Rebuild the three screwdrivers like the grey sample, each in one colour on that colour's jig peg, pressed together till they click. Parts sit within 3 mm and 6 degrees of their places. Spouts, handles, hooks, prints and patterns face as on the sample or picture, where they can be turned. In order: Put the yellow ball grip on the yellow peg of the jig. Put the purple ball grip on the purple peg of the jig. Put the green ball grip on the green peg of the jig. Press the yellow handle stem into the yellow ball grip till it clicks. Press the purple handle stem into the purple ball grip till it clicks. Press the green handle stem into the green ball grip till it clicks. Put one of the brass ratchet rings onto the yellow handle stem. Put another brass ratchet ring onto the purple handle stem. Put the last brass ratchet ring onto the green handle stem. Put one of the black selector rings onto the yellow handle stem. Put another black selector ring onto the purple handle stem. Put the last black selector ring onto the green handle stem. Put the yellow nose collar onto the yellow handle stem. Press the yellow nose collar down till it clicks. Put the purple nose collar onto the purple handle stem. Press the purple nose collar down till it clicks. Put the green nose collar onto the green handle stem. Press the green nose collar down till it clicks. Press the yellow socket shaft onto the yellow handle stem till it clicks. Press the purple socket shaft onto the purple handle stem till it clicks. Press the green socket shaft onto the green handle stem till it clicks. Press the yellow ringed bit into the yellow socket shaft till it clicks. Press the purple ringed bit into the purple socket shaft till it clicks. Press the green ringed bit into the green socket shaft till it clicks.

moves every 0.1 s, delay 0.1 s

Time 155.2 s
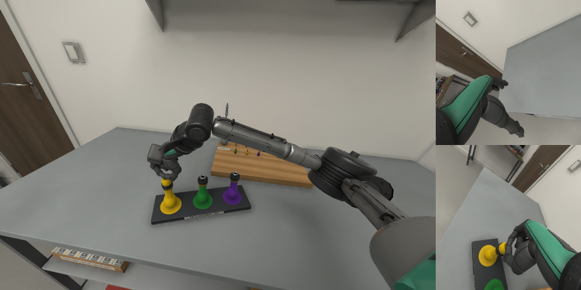C531 R468576326498600501411498546000t518541605i520551606m507544568r490540560l479539554e571552312 L384537301500600499534499406096t515512623i521394624m504394625r487393622l472396602e376541214 E480523

Rm500500497l500501498
Rm500500497r500501498l500501498
Rt502515492r500501498
Rm500501498l500501499
R502513500i503487492
R502507500t501507496i501495496m500500502r500500501l500500501
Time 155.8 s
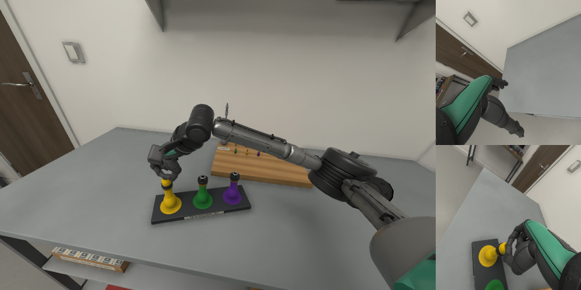C531 R467576326498600501411498546000t518540605i520550606m507545563r490542556l478541551e571552312 L384537301500600499534499406096t515512623i521394624m504394625r487393622l472396602e376541214 E480523

R501501500t500494501i499510501m500497504r500499506l500499503
R501496500t499482502i497520502m499499509r500499505l501498507
R501492500t499481502m499500506
R504491502t499486501i498514501m500501506r500500502
R509493505500501500500i499506500r500500502l500500502
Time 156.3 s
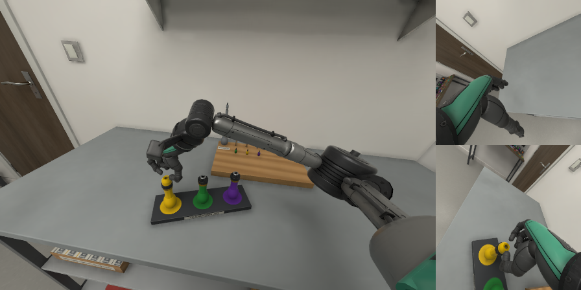C531 R468574326500600500411500546017t517524606i517569608m506543571r490541562l479539558e571551311 L384537301500600499534499406096t515512623i521394624m504394625r487393622l472396602e376541213 E480523

R518496510500502500500r500500502e517495496
R527499516500503500500m500500501r500500502
R536502521500504500500r500500502
R542504524500505500500r500500502
R545505526500507500500
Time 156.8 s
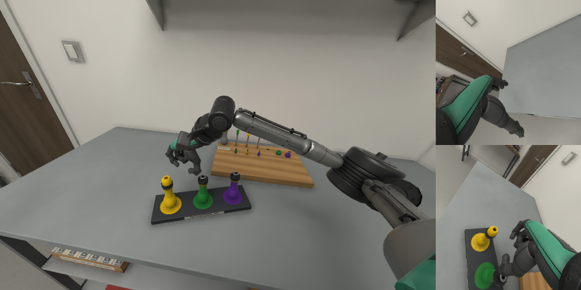C531 R482573334500600500414500551023t516521607i516573608m506543574r490540565l479539559e581550308 L384537301500600499534499406096t515512623i521394624m504394625r487393622l472396602e376541214 E480523

R547506527500508500500
R548506528500508500500
R548506528500508499500e528493481
R547507528500509499500e526492481
R547507528500510500500
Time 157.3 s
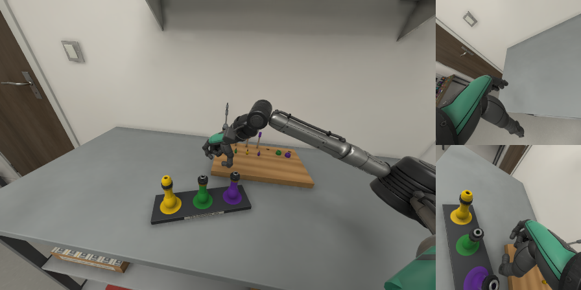C531 R509576350500600500423500564023t516521607i516573608m506543574r490540566l479539559e601547296 L384537301500600499534499406096t515512623i521394624m504394625r487393622l472396602e376541214 E480523

R547508527500510500500
R548508527500510500500
R548508527500510500500
R547508528500510500500
R547508527500510499500
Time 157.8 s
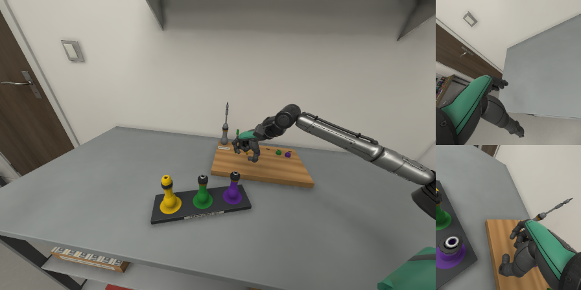C531 R532580362499600500435500576023t516521607i516573608m506543574r490540566l479539559e609546288 L384537301500600499534499406096t515512623i521394624m504394625r487393622l472396602e376541214 E480523

R547509527500510499500
R547509527500510500500
R547509527500510500500
R547509527501510499500
R547509528501509499500
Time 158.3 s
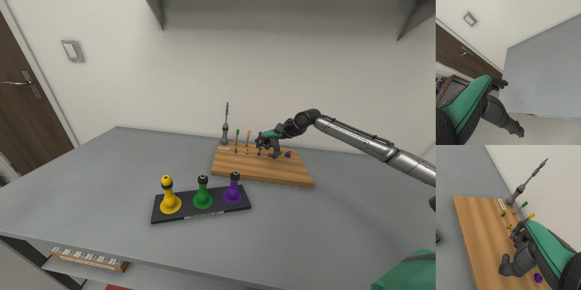C531 R558585377500600499450500587023t516521607i516573608m506543574r490540566l479539559e612545284 L384537301500600499534499406096t515512623i521394624m504394625r487393622l472396602e376541214 E480523

R547509527500508500500e497500504
R547510527500507500500e495500506
R546510527501507499500
R544512525501506499500
R538512522500505500500
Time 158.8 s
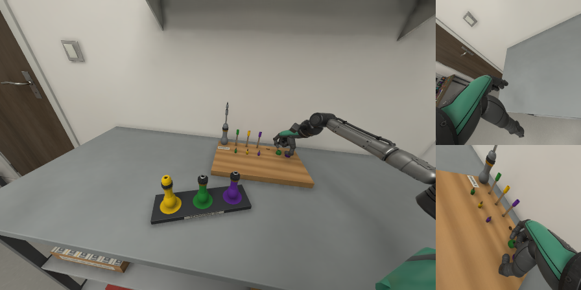C531 R583590391500600500462500593023t516521607i516573608m506543574r490540566l479539559e610546287 L384537301500600499534499406096t515512623i521394624m504394625r487393622l472396602e376541214 E480523

R531512518500503500500
R520510511
R510507506501501499500
R503504502
hold
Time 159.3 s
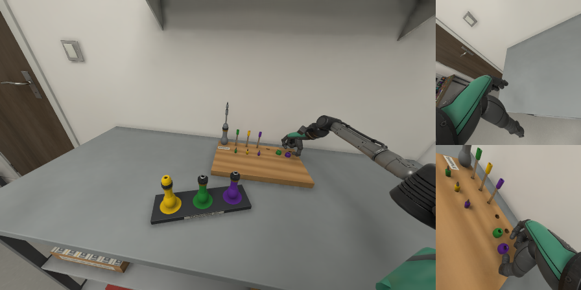C531 R595596398500600500466500594023t516521607i516573608m506543574r490540566l479539559e604548293 L384537301500600499534499406096t515512623i521394624m504394625r487393622l472396602e376541214 E480523

R500500500
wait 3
R500502500
R500506499
R500509499
R500509500
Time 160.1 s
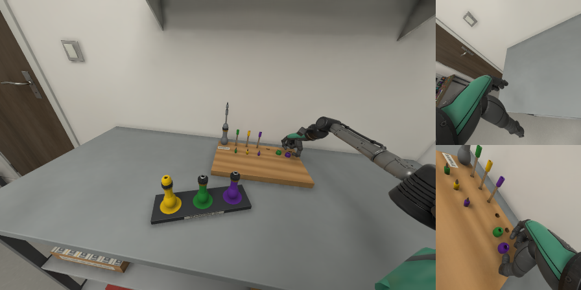C531 R595597398500600500466500594023t516521607i516573608m506543574r490540566l479539559e604549293 L384537301500600499534499406096t515512623i521394624m504394625r487393622l472396602e376541214 E480523

R500507500
R499506500
hold
hold
hold
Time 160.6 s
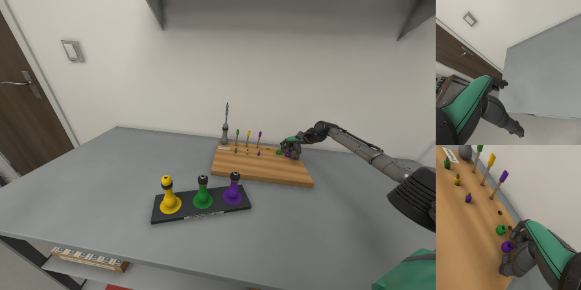C531 R594601398500600500466500594023t516521607i516573608m506543574r490540566l479539559e604550293 L384537301500600499534499406096t515512623i521394624m504394625r487393622l472396602e376541214 E480523

R501500500t501505500i501495500
hold
R501500500i501495500
Rt500502500i500495500
Ri500495500
Rt500502500i500495500
